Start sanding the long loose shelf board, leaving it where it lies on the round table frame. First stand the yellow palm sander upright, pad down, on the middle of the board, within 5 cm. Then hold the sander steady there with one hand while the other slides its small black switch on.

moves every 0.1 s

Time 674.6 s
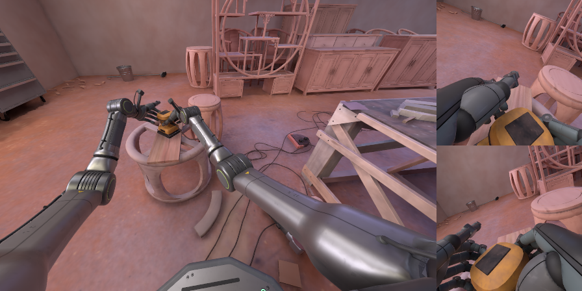C539 R431603435419557516518499598064t517514648i525597649m505595649r486597645l467593630e517594331 L426600438569564533552486416000t576387595i527405624m505400632r484407626l462418608e402599319

hold
hold
hold
hold
hold
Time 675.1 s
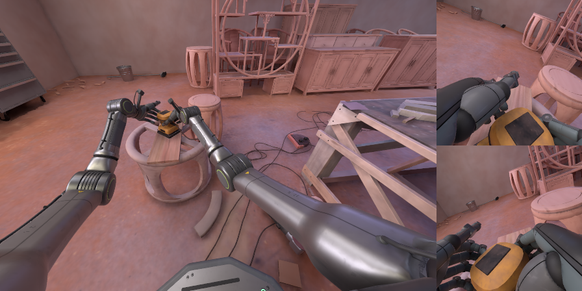C539 R431603435419557516518499598064t517514648i525597649m505595649r486597645l467593630e517594331 L426600438569564533552486416000t576387595i527405624m505400632r484407626l462418608e402599319

hold
hold
hold
hold
hold
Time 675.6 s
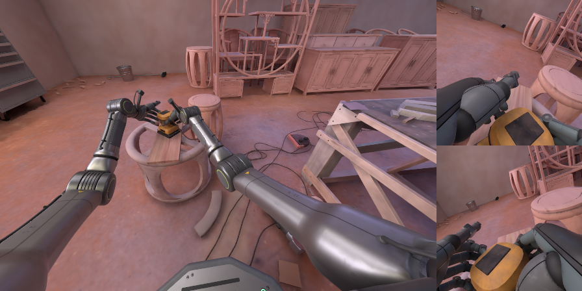C539 R431603435419557516518499598064t517514648i525597649m505595649r486597645l467593630e517594331 L426600438569564533552486416000t576387595i527405624m505400632r484407626l462418608e402599319

hold
hold
hold
R502496499500500500500
hold
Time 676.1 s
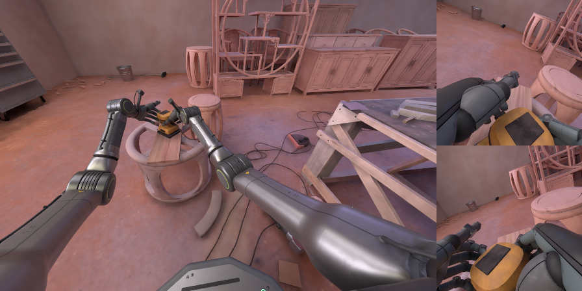C539 R431603435419557516518498598064t517514648i525597649m505595649r486597645l467593630e517594331 L426600438569564533552486416000t576387595i527405624m505400632r484407626l462418608e403599319

hold
hold
R502496499500500500500
hold
hold
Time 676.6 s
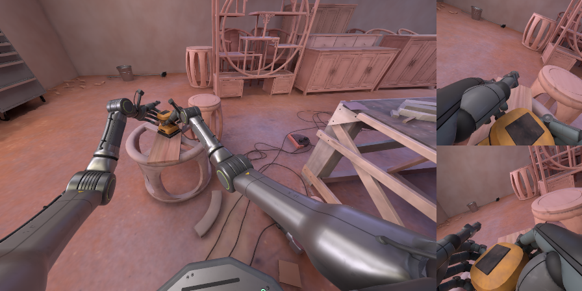C539 R431603435419557516518498598064t517514648i525597649m505595649r485597645l467593630e517594330 L426600438569564533552486416000t576387595i527405624m505400632r484407626l462418608e403599319

hold
R502496499500500500500
hold
hold
hold
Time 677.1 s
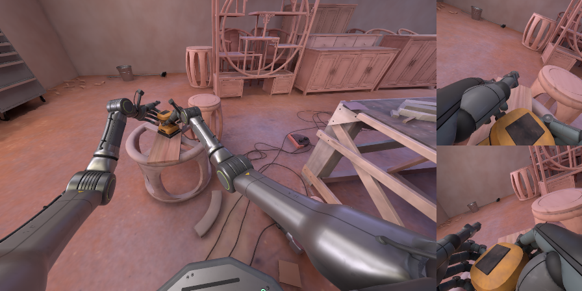C539 R431603435419557516518497598064t517514648i525597649m505595649r485597645l467593630e517595330 L426600438569564533552486416000t576387595i527405624m505400632r484407626l462418608e403599319

Rt506540491i500475496m500488497
R500498499t503520498i500488499m500494499r500498500 L500496500
Rt500499500i500500501m500500501r500501500 L499494501
Ri500501500m500501500l500501500 L496489502
L492484500
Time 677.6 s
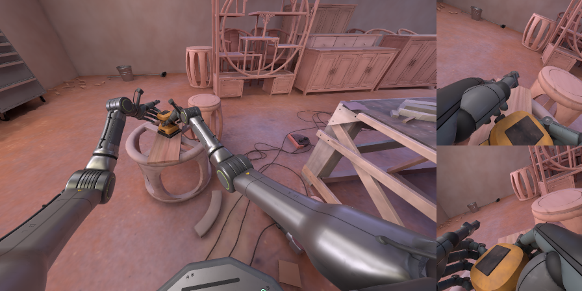C539 R431602435419556516518497598069t516511648i525599649m505596649r485598645l467593630e517594331 L425599438570564533552486416000t576387595i527405624m505400632r484407626l462418608e402598319

Rt501501500i501500500m500501500r500502500l500502500 L484481494
R501499498t501500500i501501500m500502500r500502500l500503500 L477480485
Rt502496500i501504500m500506500r500506500l500505500 L468484473
R501499499t502492500i500508500m500508500r500508500l501509500 L462488463
Rt502489500i500512500m500510500r500510500l501510499 L462492459
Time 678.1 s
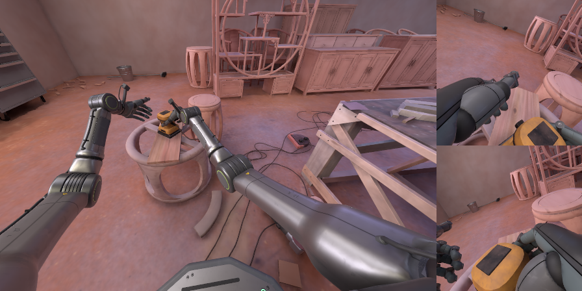C539 R431602435419556516518498598082t518505648i525607649m505604649r485606645l467602630e517594331 L414592430569564533553487416000t576387595i527405624m505400632r484407626l462418608e393597316

Rt501491500i500512500m500510500r500510500l501509498 L465494460
Rt500492500i500509500m500510500r500510500l500509497 L473496468
Rt500492500i500507500m500510500r500510500l499510497 L481496476
R501499499t500491500i500508499m500510500r500510500l499510496 L490497486
Rt500492499m500509500r500508500l499510495
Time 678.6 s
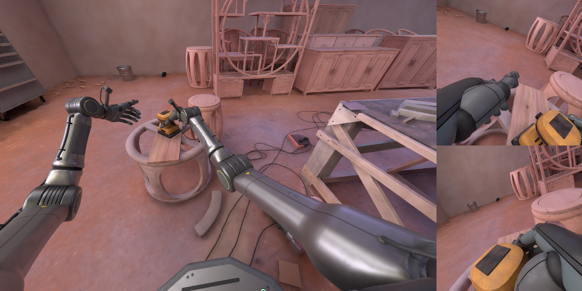C539 R431602435419557516518498598114t518490648i525624649m505621650r485623645l467618625e517594331 L405591420569564533553487416000t576387595i527405624m505400632r484407626l462418608e381601307

R502498499499500500500
R504496498498501500500
R510491498498501500500 L500499499500500501500
R516486497
R523479496499500500500
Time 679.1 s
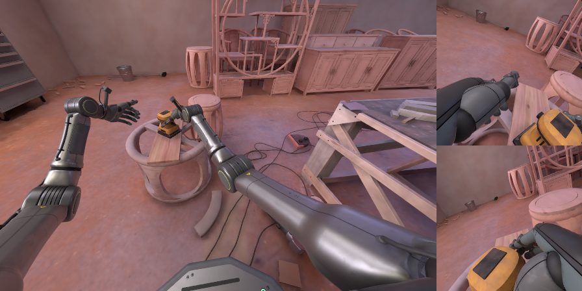C539 R435600434419557516519500598114t518487647i525625648m505624650r485625645l467623622e518595331 L404591419569564533552487416000t576387595i527405624m505400632r484407626l462418608e381601307

R527473495
R529466495
R531461495
R532455495
R531451494
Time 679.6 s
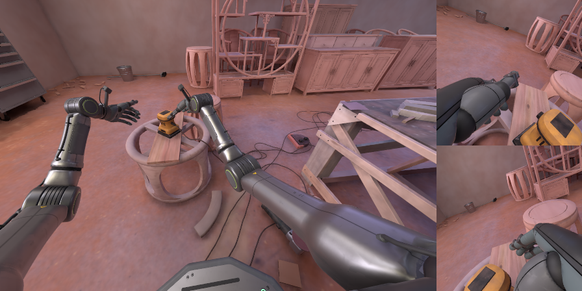C539 R446586432419557516519500598114t518487647i525625648m505624650r485625645l467623622e524597333 L404592419569564533552487416000t576387595i527405624m505400632r484407626l462418608e381601307

R528452494
R524456493
R519466494
R513476495
R508486497
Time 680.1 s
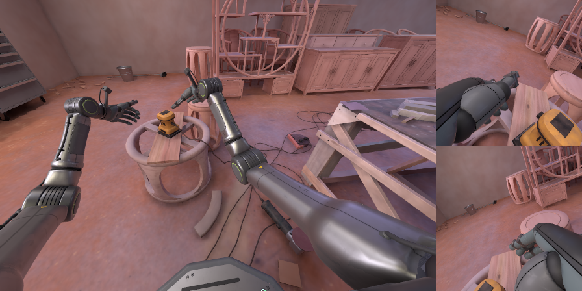C539 R454572430419557515519500598114t518487647i525625648m505625650r485625645l467623622e530593337 L404591419569564533552487416000t576387595i527405624m505400632r484407626l462418608e381601307

hold
hold
R501498499
hold
hold
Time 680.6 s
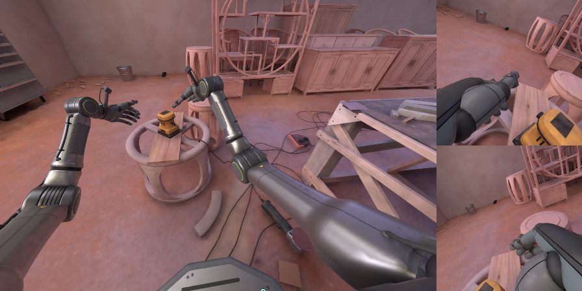C539 R455571430419557515518500598114t518487647i525625648m505625650r485625645l467623622e531593338 L404591419569565533552487416000t576387595i527405624m505400632r484407626l462418608e381601307

hold
hold
R501500500
hold
hold
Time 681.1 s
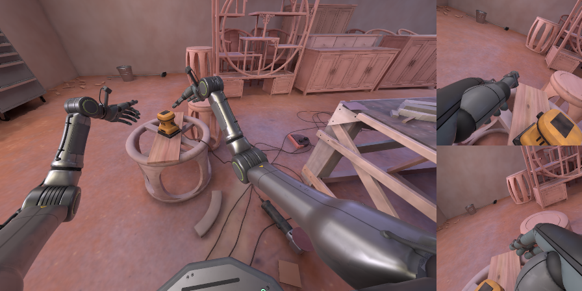C539 R455571430419557515518500598114t518487647i525625648m505625650r485625645l467623622e531593338 L404591419569565533552487416000t576387595i527405624m505400632r484407626l462418608e381601307

hold
hold
hold
hold
hold
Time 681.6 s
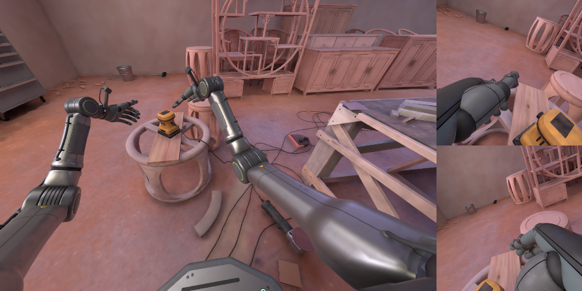C539 R455571430419557515518500598114t518487647i525625648m505625650r485625645l467623622e531593338 L404591419569565533552487416000t576387595i527405624m505400632r484407626l462418608e381601307

hold
hold
hold
hold
hold
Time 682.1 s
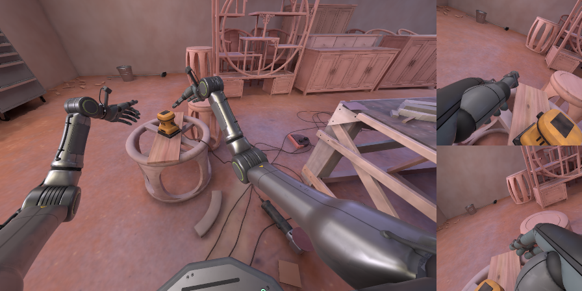C539 R455571430419557515518500598114t518487647i525625648m505625650r485625645l467623622e531593338 L404591419569565533552487416000t576387595i527405624m505400632r484407626l462418608e381601307

hold
hold
hold
hold
hold
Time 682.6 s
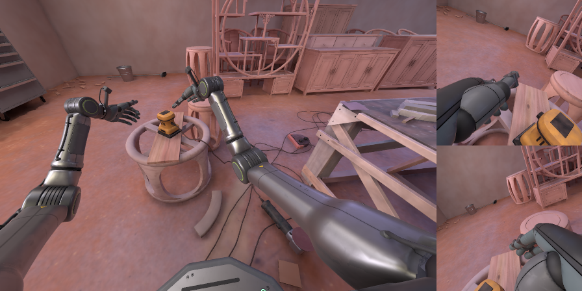C539 R455571430419557515518500598114t518487647i525625648m505625650r485625645l467623622e531593338 L404591419569565533552487416000t576387595i527405624m505400632r484407626l462418608e381601307

hold
hold
hold
hold
hold
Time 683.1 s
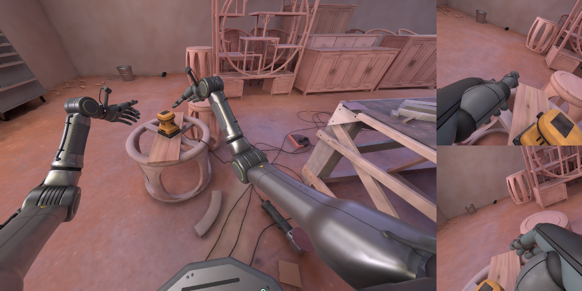C539 R455571430419557515518500598114t518487647i525625648m505625650r485625645l467623622e531593338 L404591419569565533552487416000t576387595i527405624m505400632r484407626l462418608e381601307

hold
hold
hold
hold
hold
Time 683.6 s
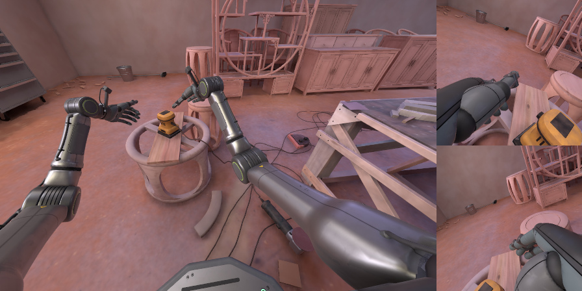C539 R455571430419557515518500598114t518487647i525625648m505625650r485625645l467623622e531593338 L404591419569565533552487416000t576387595i527405624m505400632r484407626l462418608e381601307

hold
hold
hold
hold
hold
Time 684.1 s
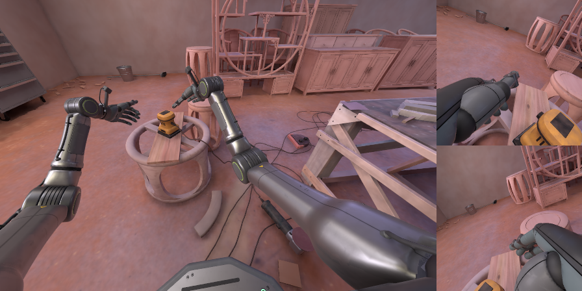C539 R455571430419557515518500598114t518487647i525625648m505625650r485625645l467623622e531593338 L404591419569565533552487416000t576387595i527405624m505400632r484407626l462418608e381601307

hold
hold
hold
hold
hold
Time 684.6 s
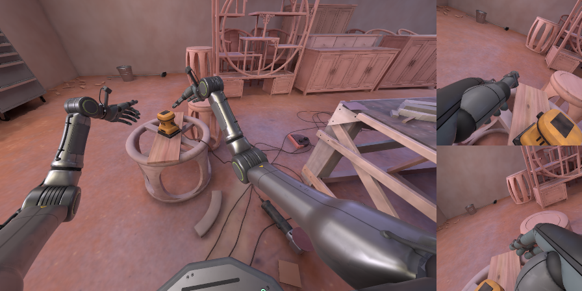C539 R455571430419557515518500598114t518487647i525625648m505625650r485625645l467623622e531593338 L404591419569565533552487416000t576387595i527405624m505400632r484407626l462418608e381601307

done
